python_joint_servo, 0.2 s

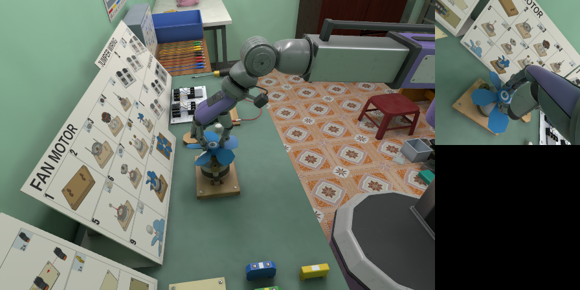R joints -1 98 177 2 -61 -4, 812 29 119, 0 -1 -100, 100 7 0, 26, tips 15 27 122, 24 69 123, 6 68 123, -8 29 65, -17 31 58. Torso joints 532. Base. Camera 816 528 538, -2 -76 -65, -99 9 -7
arm.servo_j([-0.010, 1.705, 0.177, 0.036, -1.058, -0.066])
arm.gripper.move(0.026)
arm.move_thumb(0.015, 0.027, 0.122)
arm.move_index(0.024, 0.069, 0.123)
arm.move_middle(0.006, 0.068, 0.123)
arm.move_ring(-0.008, 0.029, 0.065)
arm.move_little(-0.017, 0.031, 0.058)
torso.move(0.532)
base.move(0.000, 0.000, 0.000)

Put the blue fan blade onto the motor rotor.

arm.servo_j([-0.010, 1.706, 0.177, 0.036, -1.062, -0.066])
arm.gripper.move(0.011)
arm.move_thumb(0.016, 0.035, 0.120)
arm.move_index(0.023, 0.063, 0.122)
arm.move_middle(0.007, 0.064, 0.122)
arm.move_ring(-0.008, 0.029, 0.063)
arm.move_little(-0.016, 0.031, 0.059)
